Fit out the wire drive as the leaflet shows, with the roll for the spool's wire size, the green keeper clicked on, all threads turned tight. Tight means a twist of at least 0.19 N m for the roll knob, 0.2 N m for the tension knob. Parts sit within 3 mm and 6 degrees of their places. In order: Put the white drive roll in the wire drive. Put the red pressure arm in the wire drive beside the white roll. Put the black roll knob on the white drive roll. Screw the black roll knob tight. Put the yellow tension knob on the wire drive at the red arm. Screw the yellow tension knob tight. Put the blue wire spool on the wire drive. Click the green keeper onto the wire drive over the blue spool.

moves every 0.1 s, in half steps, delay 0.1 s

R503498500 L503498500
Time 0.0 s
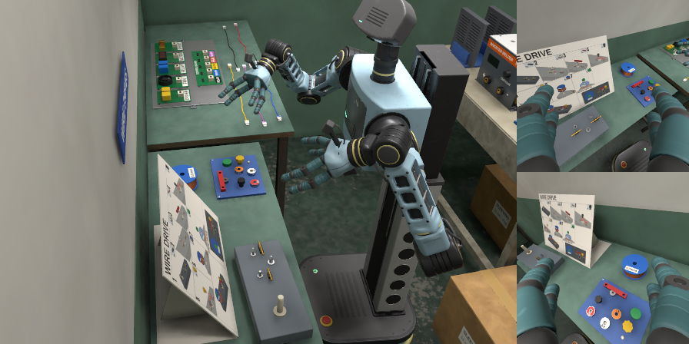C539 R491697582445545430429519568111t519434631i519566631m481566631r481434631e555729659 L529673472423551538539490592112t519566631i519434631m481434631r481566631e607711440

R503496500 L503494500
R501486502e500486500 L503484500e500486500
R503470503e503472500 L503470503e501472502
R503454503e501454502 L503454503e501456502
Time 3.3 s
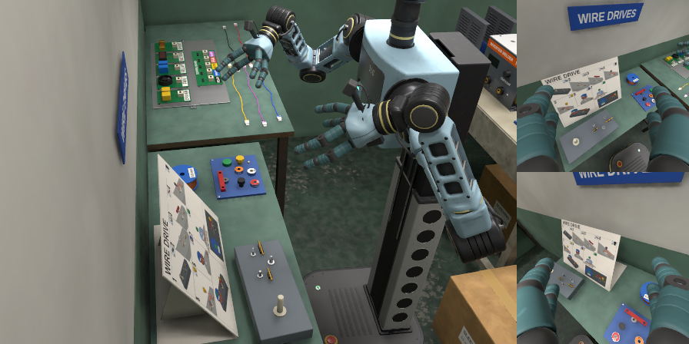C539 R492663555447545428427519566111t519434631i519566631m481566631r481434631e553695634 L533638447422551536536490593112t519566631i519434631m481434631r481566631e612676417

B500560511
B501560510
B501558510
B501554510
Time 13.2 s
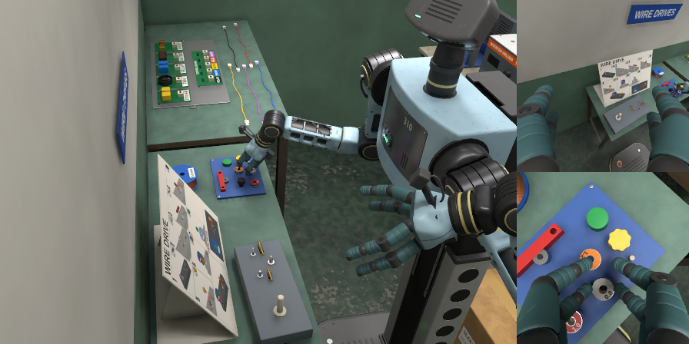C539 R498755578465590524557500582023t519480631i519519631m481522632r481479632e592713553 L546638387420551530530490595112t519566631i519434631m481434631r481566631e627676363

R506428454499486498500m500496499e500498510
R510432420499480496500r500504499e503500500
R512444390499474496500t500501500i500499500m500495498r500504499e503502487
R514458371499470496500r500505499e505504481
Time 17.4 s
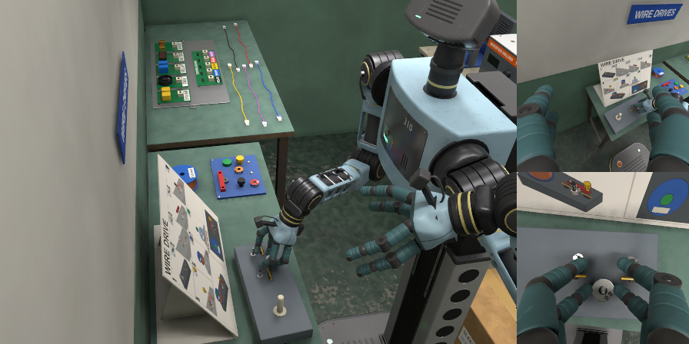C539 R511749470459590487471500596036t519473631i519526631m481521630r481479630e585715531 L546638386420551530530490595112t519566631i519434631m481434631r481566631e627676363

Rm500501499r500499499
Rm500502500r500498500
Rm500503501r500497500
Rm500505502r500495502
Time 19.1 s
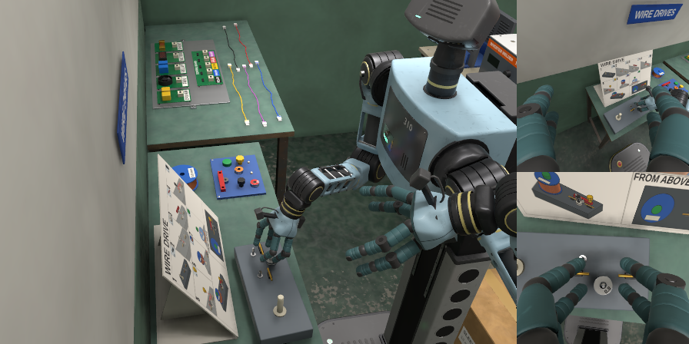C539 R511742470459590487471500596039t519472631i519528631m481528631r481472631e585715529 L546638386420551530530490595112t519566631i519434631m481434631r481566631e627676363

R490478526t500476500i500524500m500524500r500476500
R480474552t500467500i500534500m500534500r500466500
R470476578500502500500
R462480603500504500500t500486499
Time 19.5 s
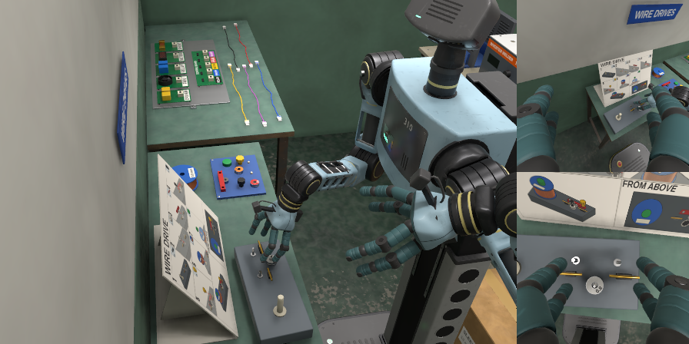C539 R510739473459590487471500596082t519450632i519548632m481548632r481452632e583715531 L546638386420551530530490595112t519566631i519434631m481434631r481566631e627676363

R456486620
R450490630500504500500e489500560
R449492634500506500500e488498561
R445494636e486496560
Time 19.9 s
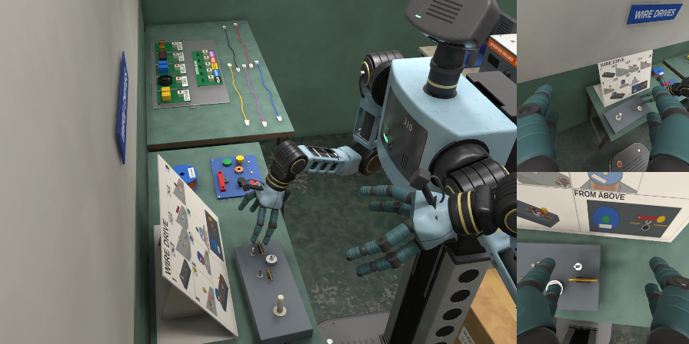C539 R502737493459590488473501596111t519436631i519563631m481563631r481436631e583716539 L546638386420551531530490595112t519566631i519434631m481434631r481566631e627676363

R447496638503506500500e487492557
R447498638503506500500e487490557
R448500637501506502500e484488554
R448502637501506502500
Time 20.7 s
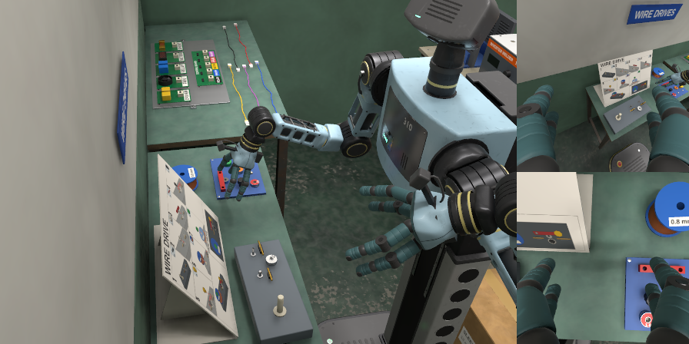C539 R484737536459591491479501598111t519436631i519563631m481564631r481436631e578713556 L546638387420551530530490595112t519566631i519434631m481434631r481566631e627676363

R450520633501506502500
R457530619
R464540599501504502500
R476546568
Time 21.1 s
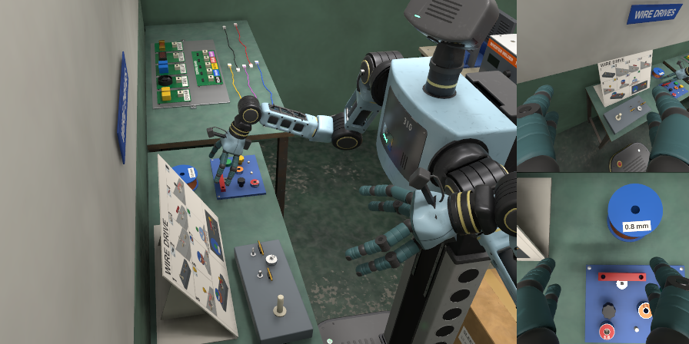C539 R475741556458590491481501598111t519436631i519563631m481564631r481436631e573710562 L546638387420551530530490595112t519566631i519434631m481434631r481566631e627676363

R485546543
R495532519
R499518508
hold
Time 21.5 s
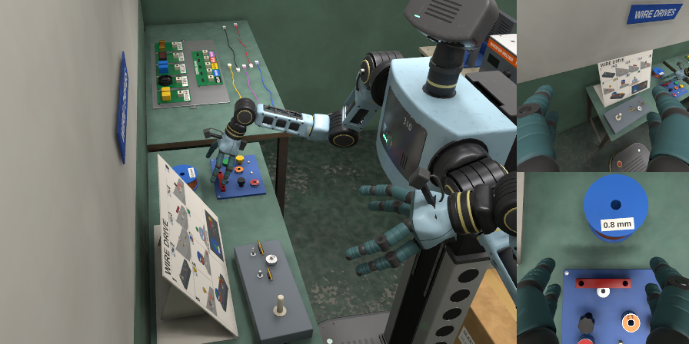C539 R473747563458590492482500598111t519436631i519563631m481564631r481436631e571709564 L546638387420551530530490595112t519566631i519434631m481434631r481566631e627676363

hold
hold
R503500500
R503502500
R503512500e504498505
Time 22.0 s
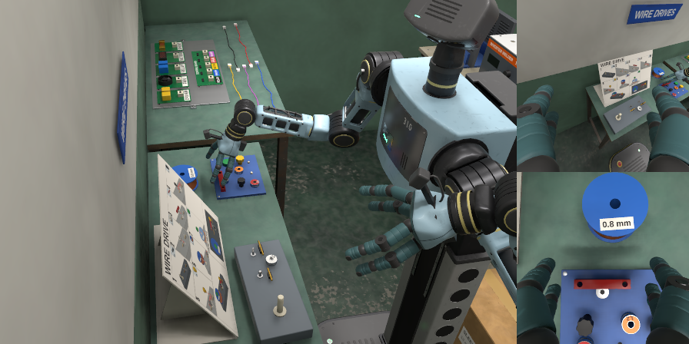C539 R472748564458590492482500598111t519436631i519563631m481564631r481436631e571709563 L546638387420551530530490595112t519566631i519434631m481434631r481566631e627676363

R504524499
R502536499
R502542499
R503542500500502500500
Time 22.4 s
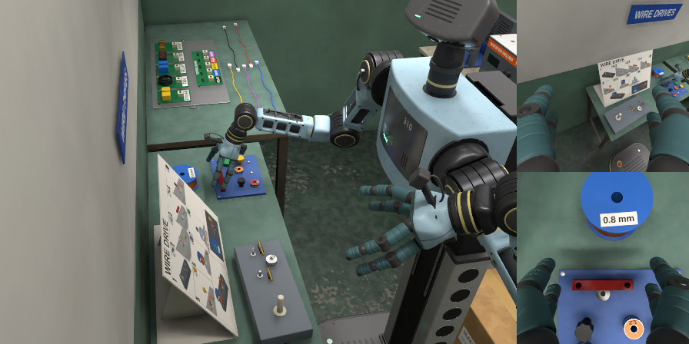C539 R473752563458590492482500598111t519436631i519563631m481564631r481436631e572709564 L546638387420551530530490595112t519566631i519434631m481434631r481566631e627676363

R503534500
R503522500
hold
hold
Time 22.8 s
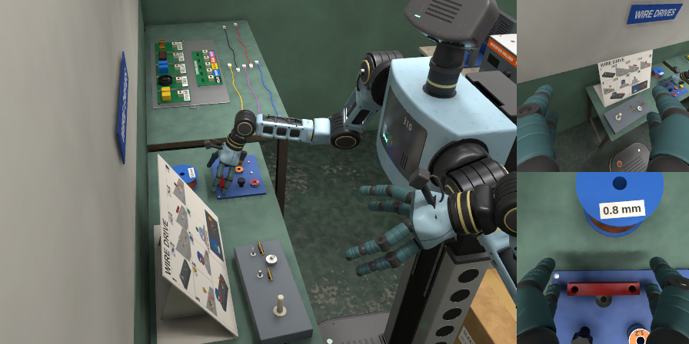C539 R473757563458590493483500599111t519436631i519563631m481564631r481436631e572710563 L546638387420551530530490595112t519566631i519434631m481434631r481566631e627676363

hold
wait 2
Rt500512500i500489500m500489500r500511500
Rt500512503i500481504m500480504r500519504
Rt500502500i500497500m500496500r500503500
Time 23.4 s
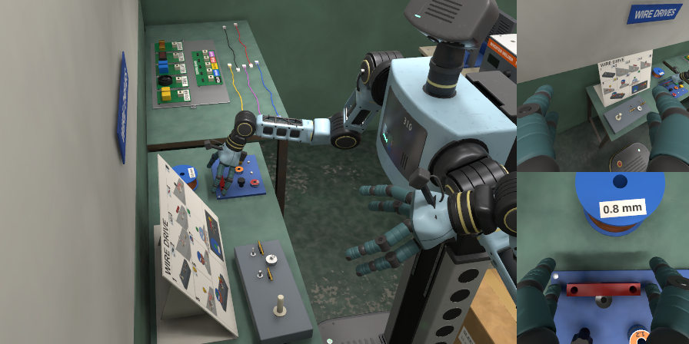C539 R473758563458590493483500599107t519438632i519562631m481562631r481438631e572710562 L546638387420551530530490595112t519566631i519434631m481434631r481566631e627676363

Rt500502499i500499499r500499499
Rt500499498m500504499r500496499
Rt500502499
Rt500507501i500490501m500488502r500512502
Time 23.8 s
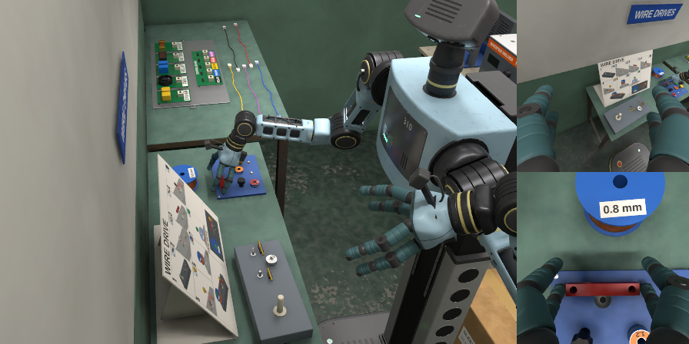C539 R473758563458590493483500599093t519445631i519554632m481557632r481443632e572710562 L546638387420551530530490595112t519566631i519434631m481434631r481566631e627676363

Rt500529500i500458497m500455497r500546497
Rt500501499i500500499m500498499r500502499
Rt500510500i500483499m500476501r500524501
Rt500485499i500521499m500499499r500501499
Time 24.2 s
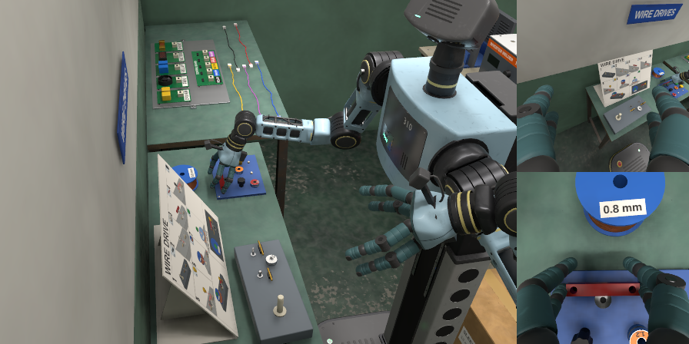C539 R473758563458590493483500599061t519458632i519536633m481554632r481446632e572710562 L546638387420551530530490595112t519566631i519434631m481434631r481566631e627676363

Rr500502499
R501492502
R501480502m500497499
R503460497i500503499r500504500
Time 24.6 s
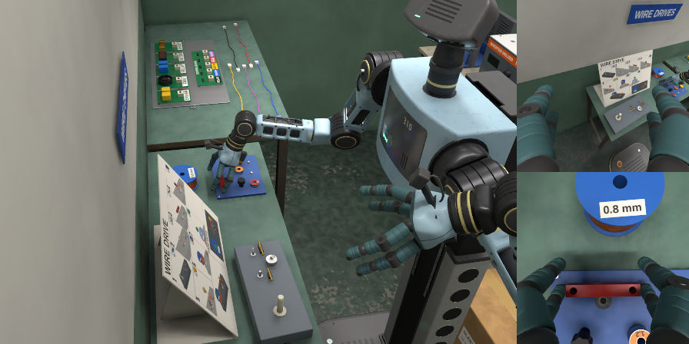C539 R473757563458590493483500599086t519448631i519551632m481555631r481445631e572710562 L546638387420551530530490595112t519566631i519434631m481434631r481566631e627676363

R504438492m500496500
R510422471500498500500
R519418444m500495501r500505501
R528426413
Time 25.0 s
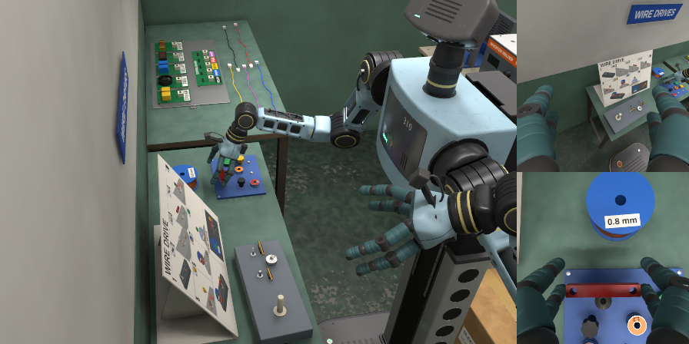C539 R473748561458590493483500598089t519447631i519552631m481555630r481446630e572709563 L546638387420551530530490595112t519566631i519434631m481434631r481566631e627676363

R535442390500498500500m500494502
R538458375r500505501e511514466
R540470368r500506501
R541480366497498500500m500493501
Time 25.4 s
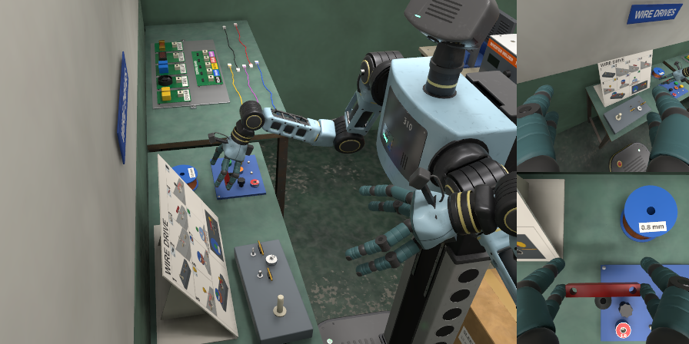C539 R479739544458590493482499598089t519447631i519553631m481554631r481446630e574711559 L546638387420551530530490595112t519566631i519434631m481434631r481566631e627676363

R543484365497496500500
R543488365r500507501
R543490365m500493501
R540494365498496501500m500492501e500510443
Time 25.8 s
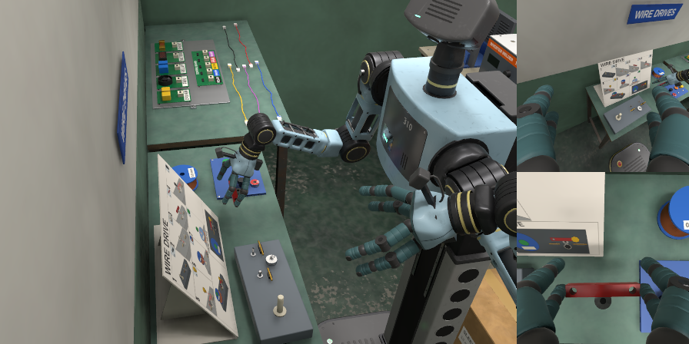C539 R485737522458590492481500598089t519447631i519553631m481554631r481446630e576713551 L546638387420551530530490595112t519566631i519434631m481434631r481566631e627676363

R540496365r500508502e498508443
R540498365e496506441
R543498365499496498500r500509502e497502436
R541500366m500491501e497500433
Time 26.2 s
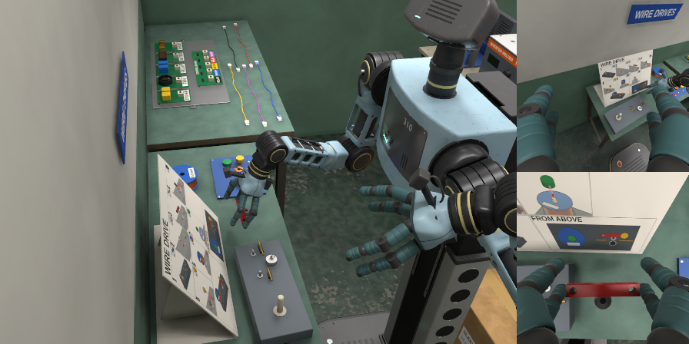C539 R491736500458590492479499598089t519447631i519553631m481554631r481446631e576715542 L546638386420551530530490595112t519566631i519434631m481434631r481566631e627676362

R541504366e499496432
R539508373498498501500r500510501e500496436
R535512387
R528516411498498501500
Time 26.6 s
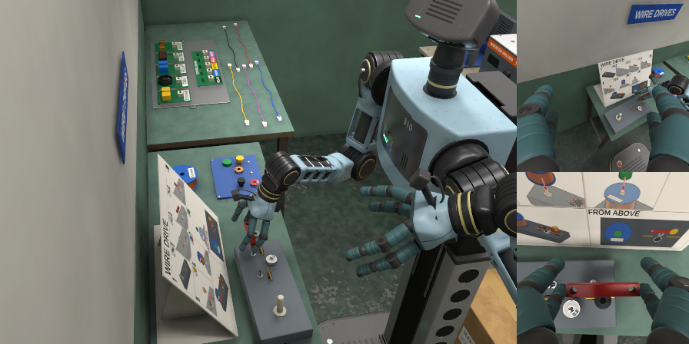C539 R498737479458591491478499598089t519447631i519553631m481554631r481446631e575715531 L546638386420551530530490595112t519566631i519434631m481434631r481566631e627676363

R521522437m500490501r500510501
R515520462
R509514482r500511501
Rm500489501
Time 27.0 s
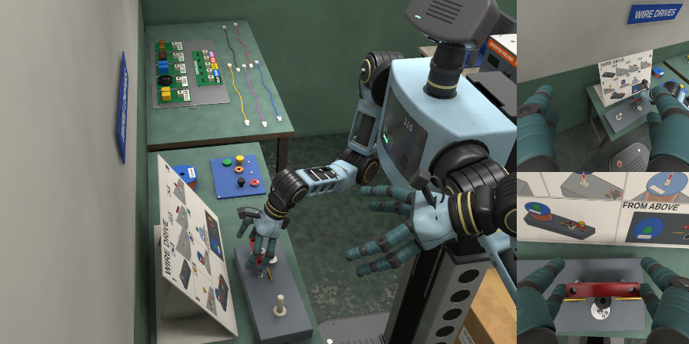C539 R501741468458590491478499597089t519447631i519553631m481554631r481446631e576714525 L546638386420551530530490595112t519566631i519434631m481434631r481566631e627676362

hold
Rr500511501
R501500502
Rm500488502r500512501
R501502502
R501504502
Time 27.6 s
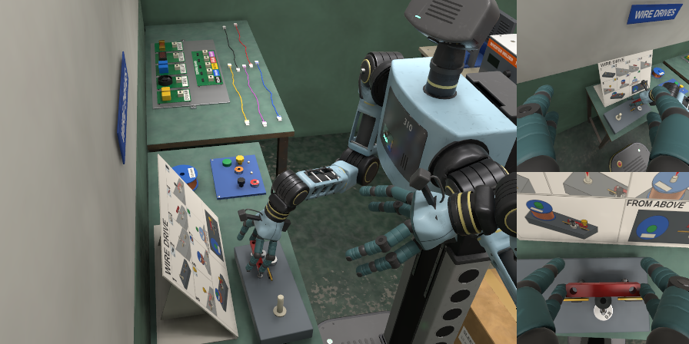C539 R501741468458590491477500597089t519447631i519553631m481554631r481446631e576714525 L546638386420551530530490595112t519566631i519434631m481434631r481566631e627676362

R500512503r500512501
R500520503m500487501
R501526502
R501530502m500486501
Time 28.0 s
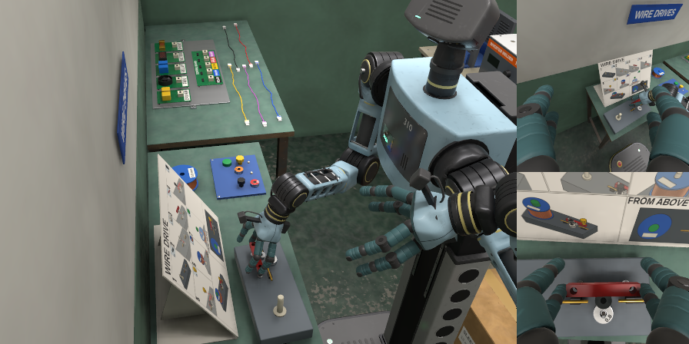C539 R501743468458590491477500597089t519447631i519553631m481554631r481447631e576714525 L546638386420551530530490595112t519566631i519434631m481434631r481566631e627676363

R501530502r500513501
R501526502
R501518502
Rm500486501r500514501
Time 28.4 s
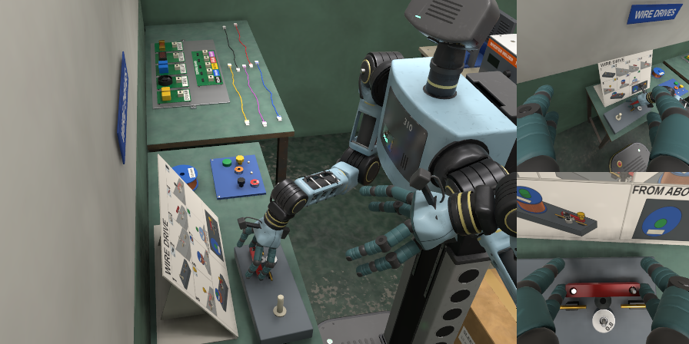C539 R501748468458590491477500597089t519447631i519553631m481553631r481446631e577714525 L546638386420551530530490595112t519566631i519434631m481434631r481566631e627676362

hold
hold
hold
Rr500515501
Rt500492500i500509500m500494503r500506503
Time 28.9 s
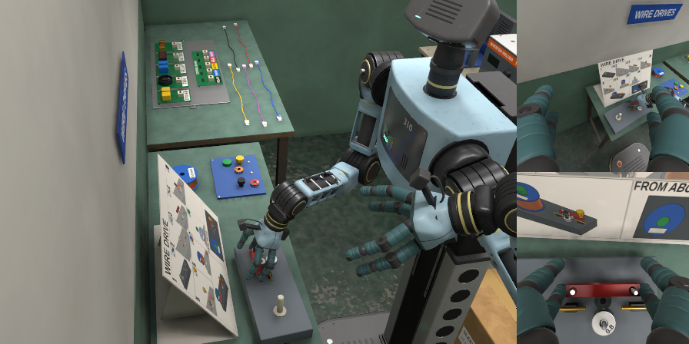C539 R501749468458590491477500597089t519447631i519553631m481553631r481446631e578714526 L546638386420551530530490595112t519566631i519434631m481434631r481566631e627676362

Rm500496503r500504503
Ri500507500m500497503r500503503
Rm500498502r500502502
Rt500499500m500499501r500501501
Rm500500501r500500501
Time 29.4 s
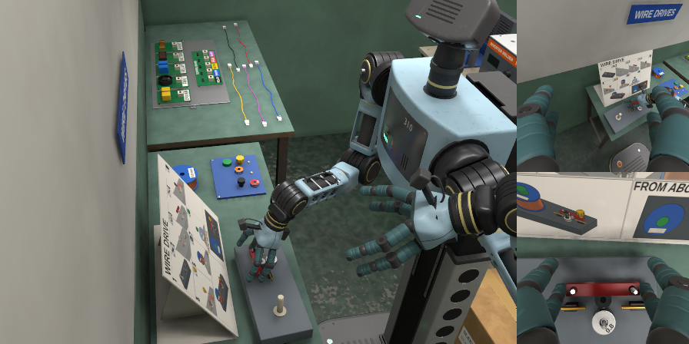C539 R501749468458590491477500597106t519439631i519561631m481555633r481445633e578714526 L546638386420551530530490595112t519566631i519434631m481434631r481566631e627676363

R501496502m500501500r500499500
R501488502m500502499r500499500
R501476502m500503499r500497499
R501464502m500504498r500496498
R503462503m500504498r500496498
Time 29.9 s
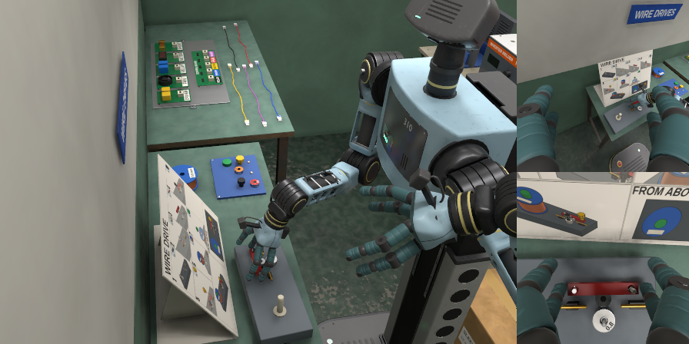C539 R501747468458590490477500597106t519439631i519561631m481558633r481443633e577714525 L546638386420551530530490595112t519566631i519434631m481434631r481566631e627676362

R501470502
Rr500498499
hold
hold
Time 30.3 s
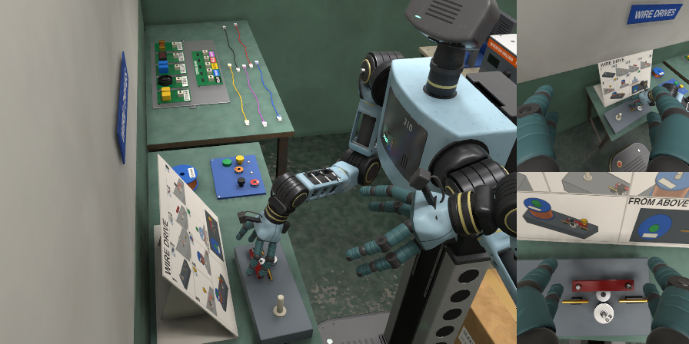C539 R501743467458590490477500597106t519439631i519561631m481561631r481439631e577714524 L546638386420551530530490595112t519566631i519434631m481434631r481566631e627676363

hold
R507494518t500508500i500492500m500491500r500509500e500502513
R510488535499502498500t500511500i500488500m500488500r500512500e506504523
R513486564499506498500t500511500i500489500m500488500r500512500e516508539
R512486588499508498500t500511500i500489500m500488500r500512500
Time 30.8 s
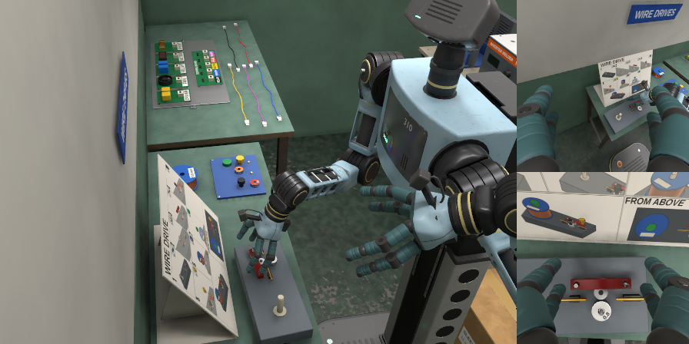C539 R502742469459591491478500597093t519445632i519555631m481554631r481445631e577714526 L546638386420551530530490595112t519566631i519434631m481434631r481566631e627676363

R509492613500512497500t500511500i500489500m500488500r500512500
R506494631500514497500t500511500i500489500m500488500r500512500
R502496642502516496500t500511500i500489500m500488500r500512500
R498498648502518496500t500511500i500489500m500488500r500512500e531498570
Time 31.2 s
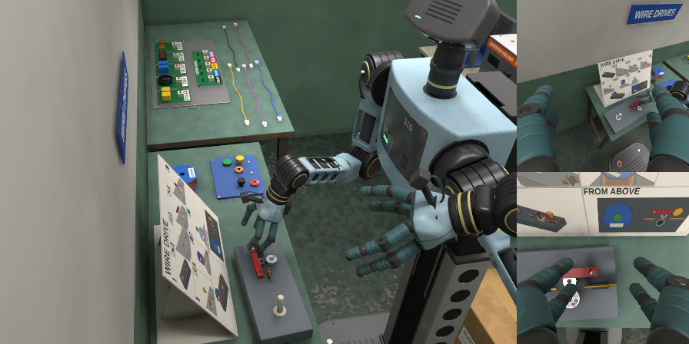C539 R503740485459591492483501599067t519459631i519543631m481541631r481459631e582716535 L546638386420551531530490595112t519566631i519434631m481434631r481566631e627676362

R492498650502518496500t500505500i500489500m500495500r500505500e525494570
R488500651502520496500t500505500i500495500m500495500r500505500e521492565
R484500649500520497500t500501500i500499500m500499500r500501500e518492557
R481500649502520499500t500512497i500485496m500483496r500517496e513492551
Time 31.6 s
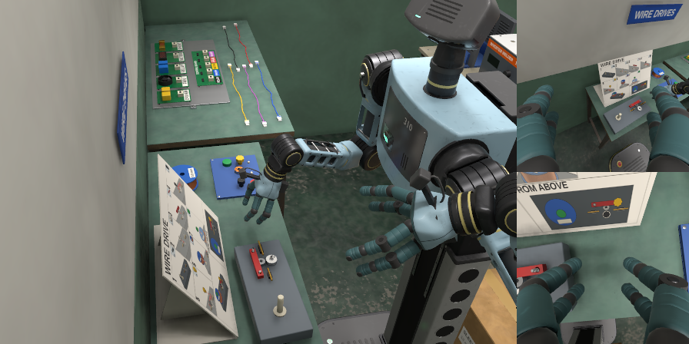C539 R502740509461592496493501600047t519468632i519531632m481532631r481468631e587715546 L546638386420551531530490595112t519566631i519434631m481434631r481566631e627676363

R475502648502520499500t500502499i500497499m500498499r500502499e506492546
R473502648503520497500m500501500r500499500e498490542
R469506646503520497500t500496501i500505501e490490542
R466506643502518499500e485488538
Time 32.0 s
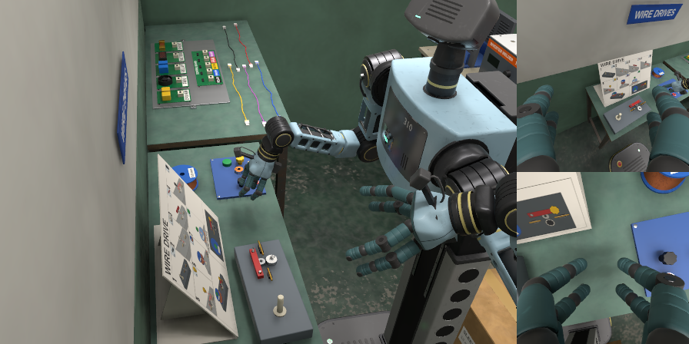C539 R498741532462592500503501600036t519473630i519526630m481526630r481474630e588714553 L546638386420551530530490595112t519566631i519434631m481434631r481566631e627676363

R463510630502516499500e479490535
R465514613502512499500
R471520585502510499500
R478522559
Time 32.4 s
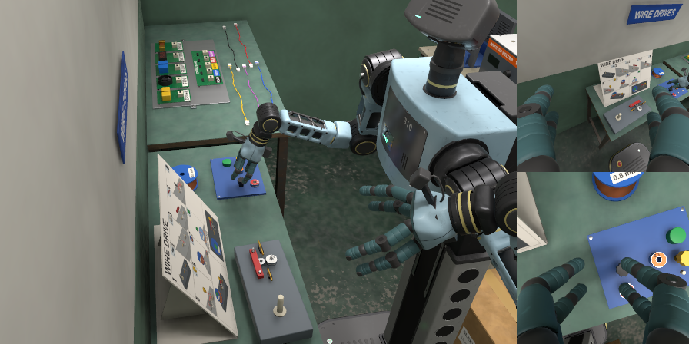C539 R492742553463593504512501599041t519471631i519529631m481529631r481471631e585712559 L546638387420551530530490595112t519566631i519434631m481434631r481566631e627676363

R488518533
R495510517501502502500
hold
hold
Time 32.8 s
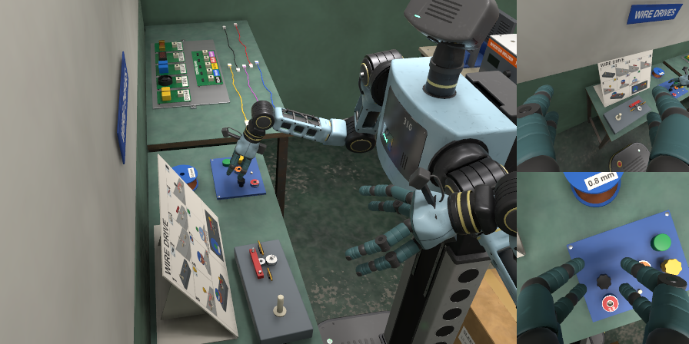C539 R489745560464593505515500599041t519471631i519529631m481529631r481471631e583712561 L546638387420551530530490595112t519566631i519434631m481434631r481566631e627676363

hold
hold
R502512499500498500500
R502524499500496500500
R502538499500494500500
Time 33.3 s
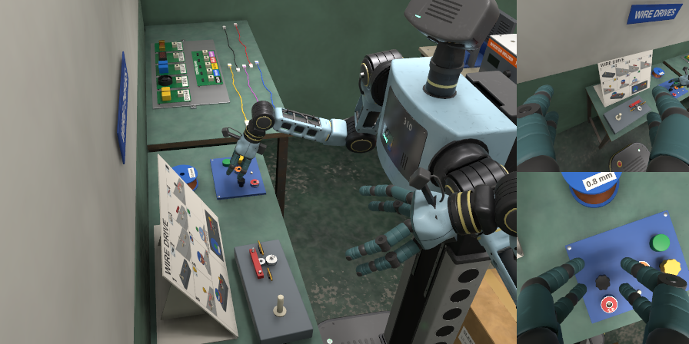C539 R489746561463593506515500599041t519471631i519529631m481529631r481471631e583712561 L546638387420551530530490595112t519566631i519434631m481434631r481566631e627676363

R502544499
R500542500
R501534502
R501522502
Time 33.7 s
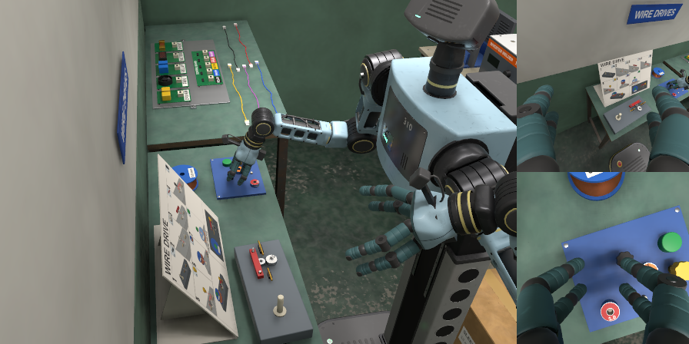C539 R489752560463593505513500599041t519471631i519529631m481529631r481471631e584712560 L546638387420551530530490595112t519566631i519434631m481434631r481566631e627676363

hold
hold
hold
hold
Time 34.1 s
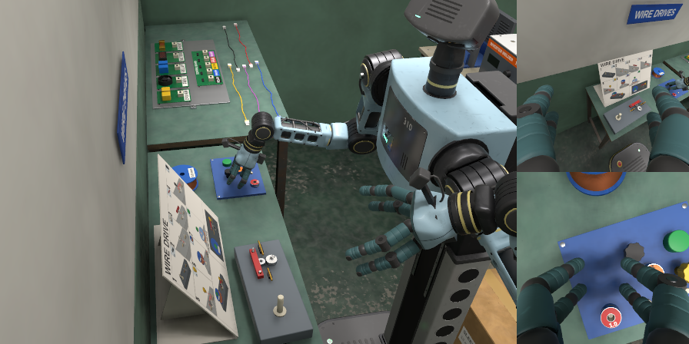C539 R489755560463593505512500599041t519471631i519529631m481529631r481471631e585712559 L546638387420551530530490595112t519566631i519434631m481434631r481566631e627676363

R501482502
R501464504
R491444515500498500500
R479436528500496500500
R460448545500492500500e452484533
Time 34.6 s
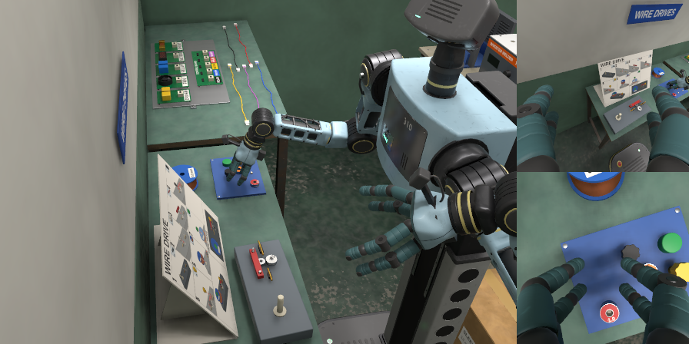C539 R488751561463593505512500599041t519471631i519529631m481529631r481471631e584712560 L546638387420551530530490595112t519566631i519434631m481434631r481566631e627676363

R447470558500490500500
R450492556
R461504547498494501500
R477506529
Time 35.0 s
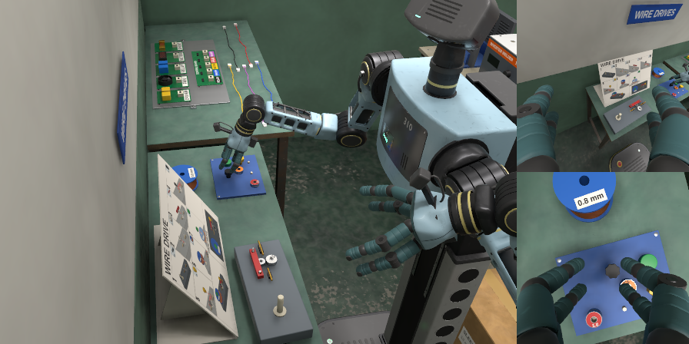C539 R481745568463593503508500600041t519471631i519529631m481529631r481471631e576709565 L546638387420551530530490595112t519566631i519434631m481434631r481566631e627676363

hold
hold
hold
hold
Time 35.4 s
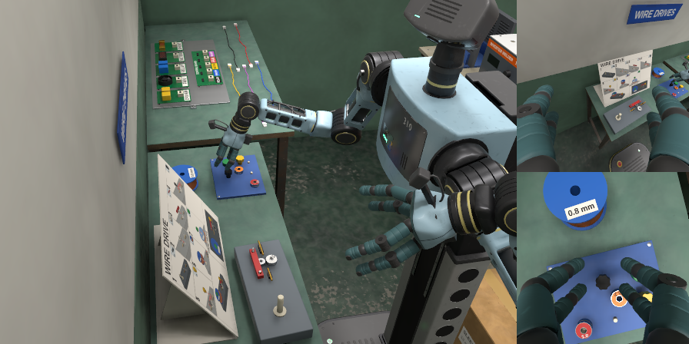C539 R478745572463593502506501600041t519471631i519529631m481529631r481471631e573708566 L546638387420551530530490595112t519566631i519434631m481434631r481566631e627676363

R501510502
R501522502
R500536500
R500544500
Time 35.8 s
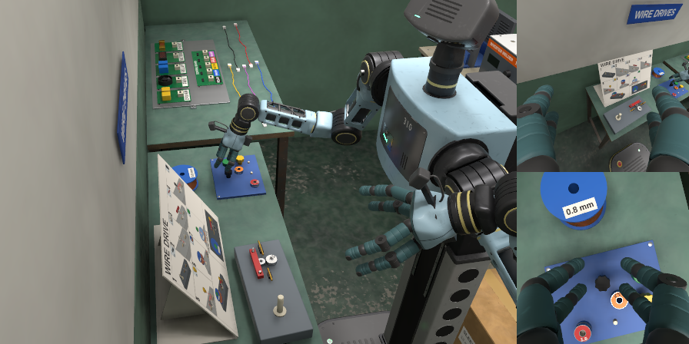C539 R478748572463593502506500600041t519471631i519529631m481529631r481471631e573708566 L546638387420551530530490595112t519566631i519434631m481434631r481566631e627676363

R502542499
R503534500
R503522500
hold
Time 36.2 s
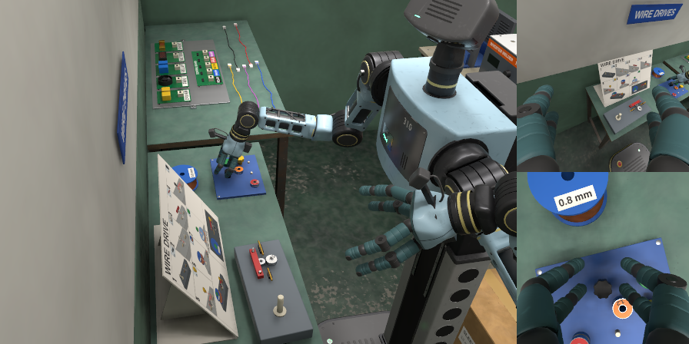C539 R478754572463593502506501600041t519471631i519529631m481529631r481471631e574709564 L546638387420551530530490595112t519566631i519434631m481434631r481566631e627676363

hold
hold
hold
Rt500506500i500495500m500495500r500505500
Rt500512500i500488500m500489500r500511500
